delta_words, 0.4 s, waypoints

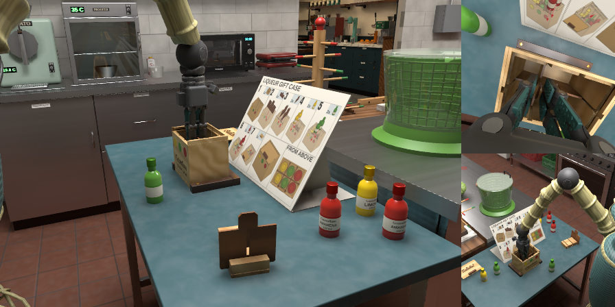R -108 296 1047, -1 100 1, 40 1 -92, 17. Base. Camera 417, -1 32 95, 100 2 0

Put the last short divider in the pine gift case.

R up 24 near 2 tipaway 0 close 1 B500500500
